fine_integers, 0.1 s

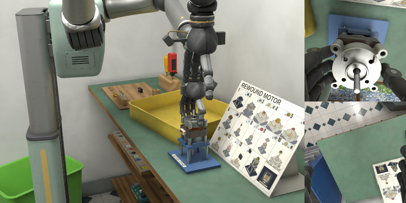R 362 -560 1228, 0 0 -100, 0 100 0, 126, tips 0 -75 145, 23 74 147, 0 74 147, -23 74 147. L 445 -153 974, 0 1 -100, 25 -97 -1, 66, tips 0 44 145, 23 -38 146, 0 -39 146, -23 -38 146. Base. Camera 104 -1530 1528, 13 94 -32, 99 -14 -3
36209,-56016,122807,-7,-31394,-34,12610,0,-7531,14509,2303,7365,14673,0,7365,14673,-2303,7365,14673,44471,-15283,97446,-31088,-3872,31,6572,0,4429,14471,2303,-3794,14641,0,-3912,14633,-2303,-3837,14631,0,0,0

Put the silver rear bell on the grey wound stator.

36200,-56015,122815,-6,-31394,-32,12610,0,-7528,14510,2303,7360,14675,0,7360,14675,-2303,7360,14675,44426,-15305,96706,-31105,-3864,10,5046,0,2132,14107,2303,-2580,14468,0,-2567,14452,-2303,-2575,14451,-1,0,-3
